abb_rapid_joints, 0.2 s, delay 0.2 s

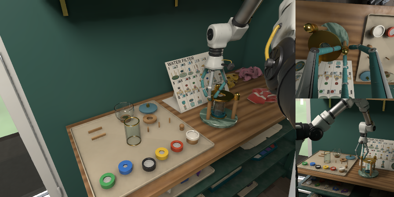R joints 9 136 -80 104 -25 36 98, 159 -677 151, 1 0 -100, 94 35 1, 32, tips 0 -22 199, 21 11 199, -20 12 199. Torso joints 390. Base. Camera 197 157 575, 28 -84 -47, -95 -29 -6
MoveAbsJ [8.5,136.4,-79.6,104.3,-24.5,35.9,97.8], vmax, fine, tool0;
g_MoveTo 32.4;
Set_thumb [0.0,-21.9,198.6];
Set_index [20.5,10.6,199.3];
Set_middle [-19.5,11.9,199.0];
Set_torso [390.0];
Set_base [0.0,0.0,0.0];

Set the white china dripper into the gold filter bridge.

MoveAbsJ [9.5,141.3,-78.4,105.5,-23.9,40.2,96.7], vmax, fine, tool0;
g_MoveTo 50.3;
Set_thumb [0.0,-34.1,199.2];
Set_index [29.7,16.8,199.3];
Set_middle [-29.3,17.0,199.0];
Set_base [0.0,0.1,0.0];
